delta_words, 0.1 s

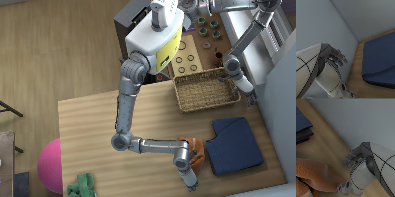R 172 1502 132, -5 100 5, 47 7 -88, 51, tips 13 17 134, 24 84 135, 6 84 135, -11 85 131. L 472 1343 541, 15 97 -18, -66 23 71, 79, tips 11 -3 134, 25 -99 135, 6 -99 136, -11 -99 131. Base. Camera 1534, -3 92 38, 100 4 0

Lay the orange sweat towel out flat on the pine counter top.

R right 2 down 9 away 1 tipaway 0 close 1t500500500i500500500m500499500r500500500 L right 0 close 1t500500500i500500500m500500500r500500500 B500500500
